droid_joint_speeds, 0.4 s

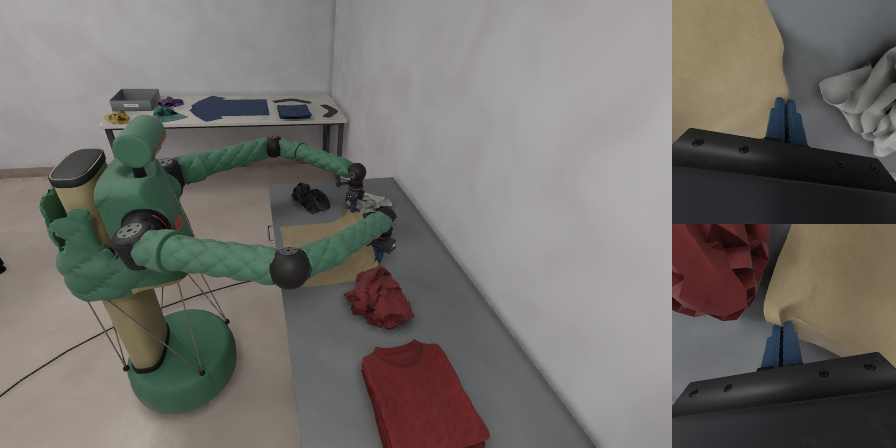R joints 102 33 -109 77 103 -80 1, 941 -211 874, 0 1 -100, -64 76 1, 2. L joints 93 31 -90 80 -89 91 -171, 922 145 890, 0 0 -100, 64 77 0, 2. Torso joints 527. Base. Camera 492 -1208 1814, 20 79 -58, 98 -21 5

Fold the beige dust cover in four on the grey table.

[-0.05, -0.01, -0.04, 0.00, -0.03, 0.08, 0.01, 0.98, -0.06, 0.00, -0.02, 0.01, -0.04, -0.06, 0.00, 0.99, 0.064, 0.000, 0.000, 0.000]
